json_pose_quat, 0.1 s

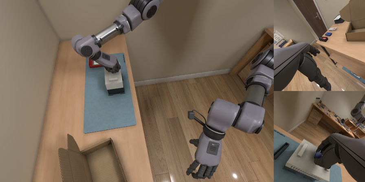R 477 -394 153, 0 0 -100, -70 71 0, 17, tips 15 31 124, 22 64 126, 5 63 125, -11 40 62, -27 38 57. L 599 164 162, 10 -4 -99, -90 -43 -7, 96, tips 15 12 123, 26 -105 124, 5 -106 125, -16 -106 122, -40 -102 103. Base. Camera 782 39 749, -41 -33 -85, -63 77 0
{"right": {"position": [0.477, -0.394, 0.153], "rotation": [0.000, 0.379, -0.926, 0.003], "gripper": 0.017, "thumb": [0.015, 0.031, 0.124], "index": [0.022, 0.064, 0.126], "middle": [0.005, 0.063, 0.125], "ring": [-0.011, 0.040, 0.062], "little": [-0.027, 0.038, 0.057]}, "left": {"position": [0.599, 0.164, 0.162], "rotation": [0.011, -0.845, 0.532, -0.051], "gripper": 0.096, "thumb": [0.015, 0.012, 0.123], "index": [0.026, -0.105, 0.124], "middle": [0.005, -0.106, 0.125], "ring": [-0.016, -0.106, 0.122], "little": [-0.040, -0.102, 0.103]}, "base": [0.000, 0.000, 0.000]}

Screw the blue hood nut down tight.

{"right": {"position": [0.477, -0.393, 0.153], "rotation": [-0.004, 0.120, -0.993, 0.003], "gripper": 0.002, "thumb": [0.017, 0.049, 0.119], "index": [0.021, 0.052, 0.122], "middle": [0.005, 0.055, 0.122], "ring": [-0.011, 0.040, 0.060], "little": [-0.027, 0.038, 0.055]}}
